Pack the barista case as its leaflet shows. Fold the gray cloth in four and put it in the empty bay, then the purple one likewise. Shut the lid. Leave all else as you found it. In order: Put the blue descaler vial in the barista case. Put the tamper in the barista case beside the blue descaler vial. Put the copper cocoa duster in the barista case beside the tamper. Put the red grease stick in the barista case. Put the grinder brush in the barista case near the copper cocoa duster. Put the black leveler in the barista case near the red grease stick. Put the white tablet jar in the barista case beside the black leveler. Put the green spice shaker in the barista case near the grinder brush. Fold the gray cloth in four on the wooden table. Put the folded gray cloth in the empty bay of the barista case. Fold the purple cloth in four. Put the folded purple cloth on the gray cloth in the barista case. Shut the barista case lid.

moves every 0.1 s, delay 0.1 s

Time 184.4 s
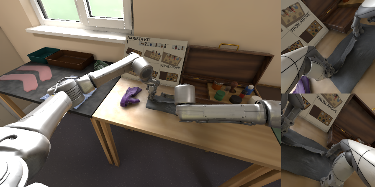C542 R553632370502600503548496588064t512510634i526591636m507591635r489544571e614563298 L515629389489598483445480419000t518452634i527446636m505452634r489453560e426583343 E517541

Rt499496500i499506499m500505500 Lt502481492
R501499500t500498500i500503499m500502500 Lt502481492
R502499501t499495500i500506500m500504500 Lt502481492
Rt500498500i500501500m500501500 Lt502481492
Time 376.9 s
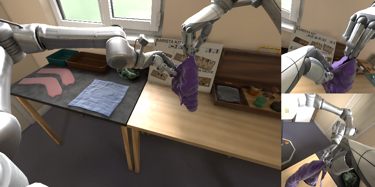C542 R545548361500600500401500487000t517544635i526554636m508551636r489547560e608541303 L533567361581553475470500404000t517458635i526441636m507442635r489457571e400530337 E517541

Rt503526489 Lt501494500i500507499m500505500
Rt503527489 Lt501492499m500505499
Rt503527489 Lt502488496i498506498m499506497r500500499
Rt503526489 Lt503478492i496510496m498511494r500500497
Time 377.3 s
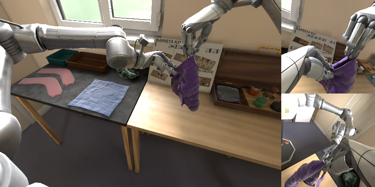C542 R545548361500600500401500487000t517544635i526554636m508551636r489547560e608541303 L533567361581553475470500404000t517458636i527446636m507445637r489457571e400530337 E517541

Rt503526489 Lt504470488i495514494m498515492
Rt503526489 Lt504470488r500500497
Rt503527489 Lt504471488i496512495r500500497
Rt503527489 Lt504471488r500500497
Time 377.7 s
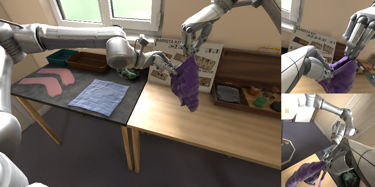C542 R545548361500600500401500487000t517544635i526554636m508551636r489547560e608541303 L533567361581553475470500405000t517457636i527448635m506448636r489457568e400530337 E517541

Rt503526489 Lt504471488r500499497
Rt503526489 Lt503471488r500499497
Rt503526489 Lt503472488m500512493r500499497
Rt503527489 Lt503472488r500499497
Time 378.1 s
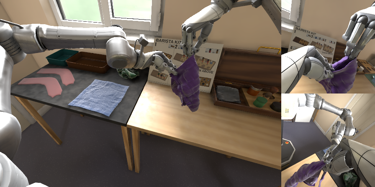C542 R545548361500600500401500487000t517544635i526554636m508551636r489547560e608541303 L533567361581553475470500404000t517456636i527448635m506448636r489456564e400530337 E517541

Rt503527489 Lt503472488
Rt503526489 Lt503473489r500499498
Rt503526489 Lt503473489r500499499
Rt503526489 Lt503473489
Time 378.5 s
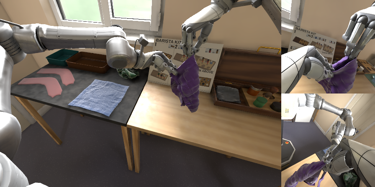C542 R545548361500600500401500487000t517544635i526554636m508551636r489547560e608541303 L533567361581553475470500404000t517455635i528447635m504448635r489454560e400530337 E517541

Rt503527489 Lt503473489
Rt503527489 Lt503473489
Rt503526489 Lt503473489
Rt503526489 Lt503473489
Rt503526489 Lt503473489
